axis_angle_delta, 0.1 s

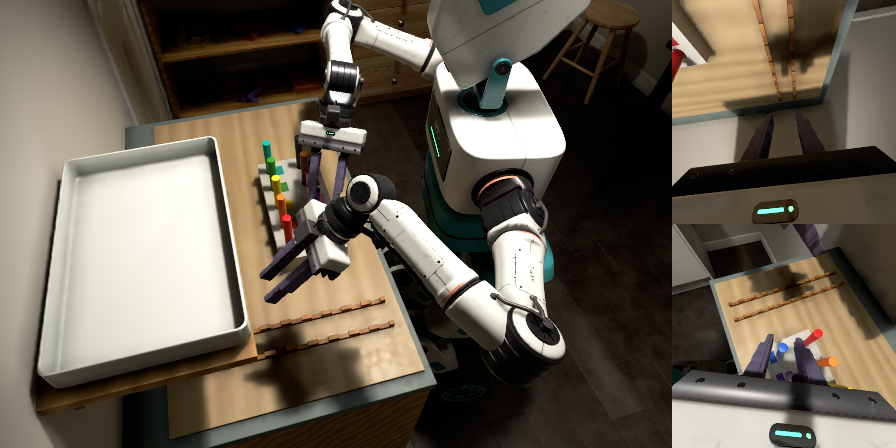R 399 119 179, 17 55 -82, 95 -30 0, 39. L 496 329 202, 66 15 -73, -22 98 0, 39. Base. Camera 403 792 929, -3 -64 -77, -100 4 0

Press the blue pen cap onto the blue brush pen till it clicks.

right position: 0.0 0.1 0.3; rotation: 0.32 -0.66 0.68 0.1
left position: 0.0 0.0 0.0
